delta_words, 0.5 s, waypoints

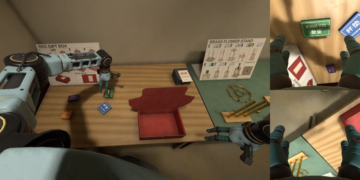R 372 511 95, -1 100 0, -85 -1 52, 112, tips 19 -66 131, 19 66 131, -19 66 131, -19 -66 131. L -189 606 482, -12 99 2, -18 -1 -98, 112, tips 19 64 131, 19 -65 131, -19 -65 131, -19 65 131. Base. Head 20 54. Camera 1472, 0 81 58, 100 0 0

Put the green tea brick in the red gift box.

R right 0t500500500i500500500m500500500r500501500 L left 2 down 65 near 4 ccw 5 close 5t500498500i500502500m500502500r500498500 B500500500
